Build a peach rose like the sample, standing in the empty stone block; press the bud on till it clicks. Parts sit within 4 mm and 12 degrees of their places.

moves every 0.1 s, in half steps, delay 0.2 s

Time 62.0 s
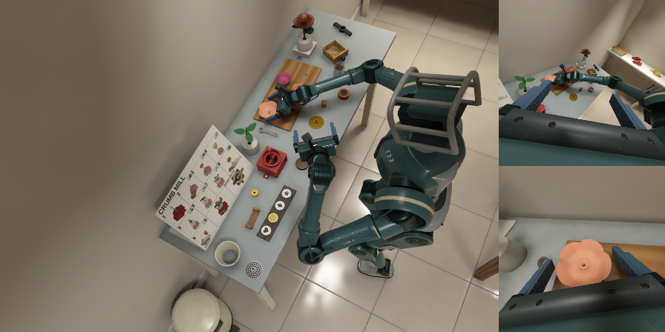C562 R466897520422562510513500599108e582856530 L513797431496538593599488509110e505840341

hold
hold
hold
hold
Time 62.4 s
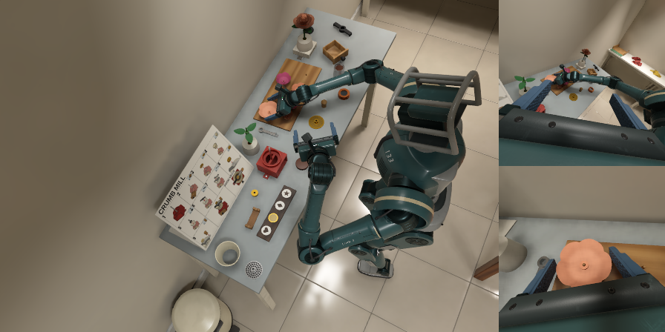C562 R466897520422562510513500599095e582856530 L513797431496538593599488509110e505840341

R500500500500500500495
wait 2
R500486500
R500468500
R504448495
R509436488500496500500
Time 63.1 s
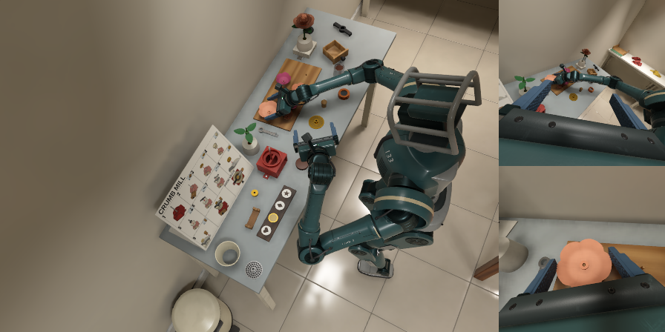C562 R466894520422562510513500599095e582855531 L513797431496538593599488509110e505840341

R517428471500488500500e512466523
R525424456500480500500e516462525
R529422444500474500500e514464522
R525422437498472501500e509466518
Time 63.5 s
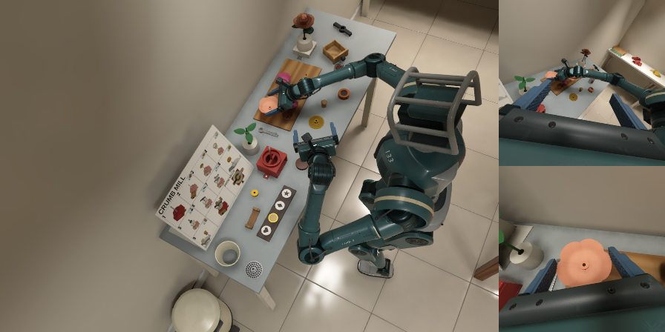C562 R469881515421562506507500600095e583851534 L513797431496538593599488509110e505840341

R515424434498468501500
R504432434499466498500
R486444436499466498500
R474458439500466500500
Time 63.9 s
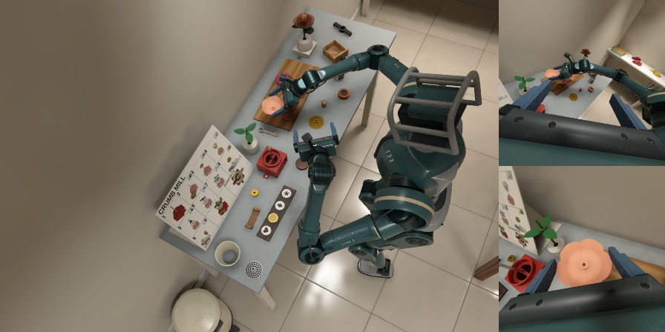C562 R473863501422562486482500598095e584842538 L513797431496538593599488509110e505840341

R468470449500468500500
R468476456500472500500
R475484468500480500500
R485488479501488502500
